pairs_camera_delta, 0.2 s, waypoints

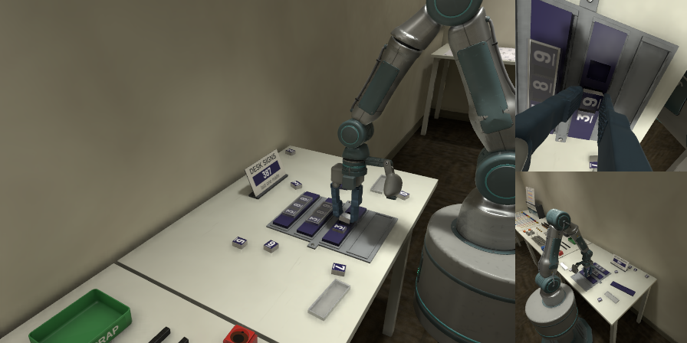R 268 128 1181, 4 94 34, 84 16 -52, 30. Base. Camera 678, -1 -90 -44

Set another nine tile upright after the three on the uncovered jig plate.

position x=-2 y=+5 z=+2 rotation rx=-0.2 ry=+0.5 rz=-0.9 grip=-10 | base forward=+1 left=+0 turn_left=+0.0
